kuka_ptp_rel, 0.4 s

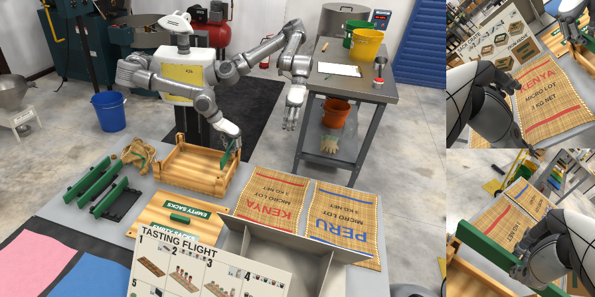R joints 110 13 -85 82 101 -43 13, 594 296 181, -1 -1 -100, 18 98 -1, 5, tips 17 39 134, 25 60 135, 7 60 135, -11 59 131. L joints 54 131 -51 125 117 -43 7, 480 528 272, 0 -1 -100, -99 16 0, 104, tips 9 10 133, 25 -112 135, 6 -113 135, -11 -113 131. Torso joints 617. Base. Camera 1584 356 918, -80 -7 -60, -11 99 2

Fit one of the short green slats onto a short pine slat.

R: PTP_REL {A1 -1.02, A2 -1.01, A3 -1.05, A4 0.11, A5 -1.90, A6 1.28, A7 1.25}
R: GRIP(0.0)
R: SET_thumb({thumb_x -1.0, thumb_y 0.0, thumb_z 0.0})
L: PTP_REL {A1 0.03, A2 0.05, A3 -0.08, A4 -0.01, A5 0.08, A6 0.04, A7 -0.10}
